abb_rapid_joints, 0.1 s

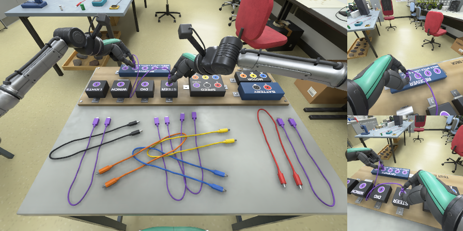R joints 95 41 -92 102 54 -42 94, 595 8 73, 4 62 -78, 100 -7 -1, 1, tips 15 36 124, 16 59 127, 7 45 63, -10 43 56, -22 41 51. L joints 69 37 -47 72 70 -51 34, 710 162 61, 6 -57 -82, -100 -5 -4, 1, tips 13 -37 123, 16 -60 125, 7 -45 63, -10 -43 56, -22 -41 51. Torso joints 196. Base. Head 0 40. Camera 162 0 398, 64 0 -77, 0 -100 0
T_ROB_R: MoveAbsJ [94.9,41.0,-91.9,102.3,53.8,-41.7,94.2], vmax, fine, tool0;
T_ROB_R: g_MoveTo 0.8;
T_ROB_R: Set_thumb [14.6,36.3,124.0];
T_ROB_R: Set_index [16.4,59.2,126.7];
T_ROB_R: Set_middle [6.6,45.0,62.6];
T_ROB_R: Set_ring [-9.9,42.9,56.1];
T_ROB_R: Set_little [-21.7,41.4,51.1];
T_ROB_L: MoveAbsJ [68.9,36.9,-47.2,71.8,69.8,-51.4,33.8], vmax, fine, tool0;
T_ROB_L: g_MoveTo 0.8;
T_ROB_L: Set_thumb [13.4,-36.7,123.2];
T_ROB_L: Set_index [15.7,-60.2,125.2];
T_ROB_L: Set_middle [6.9,-44.8,63.0];
T_ROB_L: Set_ring [-9.8,-42.8,56.0];
T_ROB_L: Set_little [-22.2,-41.4,50.7];
Set_torso [196.5];
Set_base [0.0,0.0,0.0];
Set_head [0.0,39.9];

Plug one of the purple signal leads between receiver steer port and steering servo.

T_ROB_R: MoveAbsJ [95.0,40.6,-92.0,102.1,53.7,-42.1,94.2], vmax, fine, tool0;
T_ROB_R: g_MoveTo 0.0;
T_ROB_R: Set_thumb [16.7,55.1,117.2];
T_ROB_R: Set_index [18.6,39.2,118.7];
T_ROB_R: Set_middle [6.5,45.2,63.1];
T_ROB_R: Set_ring [-10.0,43.0,55.8];
T_ROB_R: Set_little [-21.1,40.6,51.9];
T_ROB_L: MoveAbsJ [69.1,36.9,-47.3,71.7,69.8,-51.7,33.8], vmax, fine, tool0;
T_ROB_L: g_MoveTo 0.0;
T_ROB_L: Set_thumb [15.4,-51.6,118.3];
T_ROB_L: Set_index [18.7,-45.2,120.2];
T_ROB_L: Set_middle [6.9,-44.8,62.2];
T_ROB_L: Set_ring [-9.9,-42.9,55.9];
T_ROB_L: Set_little [-21.9,-41.4,50.6];
Set_base [0.1,0.0,0.0];
Set_head [0.2,39.8];
